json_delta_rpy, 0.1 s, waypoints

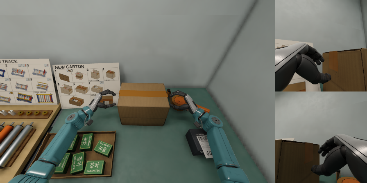R 572 -200 146, 43 81 -40, 75 -8 66, 40, tips 15 19 124, 21 74 125, 4 75 125. L 580 142 146, 39 -83 -40, -76 -4 -65, 40, tips 15 -19 125, 21 -75 125, 4 -74 125. Base. Head 0 44. Camera 141 0 634, 72 0 -69, 0 -100 0

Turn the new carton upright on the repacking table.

{"right": {"position": {"x": 0.0, "y": -0.3, "z": -1.8}, "rotation": {"roll": -0.3, "pitch": 0.3, "yaw": -0.5}, "thumb": {"thumb_x": 0.1, "thumb_y": -0.3, "thumb_z": 0.0}}, "left": {"position": {"x": 1.0, "y": -1.6, "z": -1.0}, "rotation": {"roll": 0.2, "pitch": 0.1, "yaw": 0.0}, "grip": 0.41, "thumb": {"thumb_x": 0.1, "thumb_y": 0.0, "thumb_z": 0.0}, "middle": {"middle_x": 0.0, "middle_y": 0.2, "middle_z": -0.1}}, "head": {"pan": 0.8, "tilt": -0.1}}
